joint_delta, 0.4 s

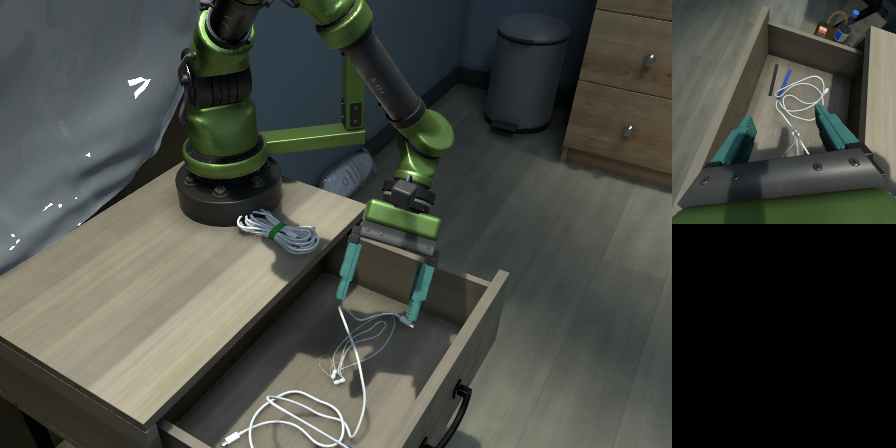R joints -11 40 44 126 -107 81 -71, 329 157 571, 52 -41 -75, -37 -90 24, 83. Camera 900 -28 1133, -79 18 -59, 23 97 0

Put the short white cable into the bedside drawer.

R477408588472605565520511
